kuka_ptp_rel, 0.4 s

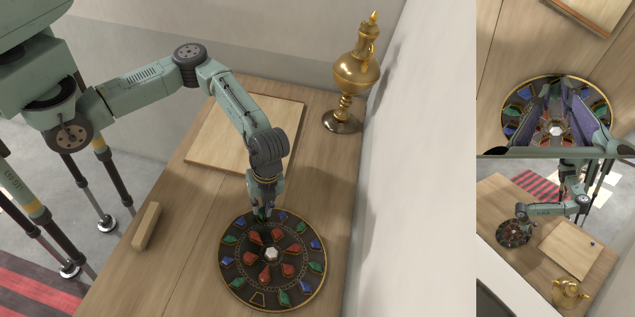R joints -63 97 88 101 -97 -90 16, 721 108 43, 0 0 -100, 81 58 0, 17. Torso joints 602. Base. Camera 862 -341 794, -28 59 -76, 90 43 0

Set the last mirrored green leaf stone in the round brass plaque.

PTP_REL {A1 0.00, A2 -0.76, A3 0.68, A4 0.22, A5 0.88, A6 0.53, A7 -0.15}
GRIP(0.1)
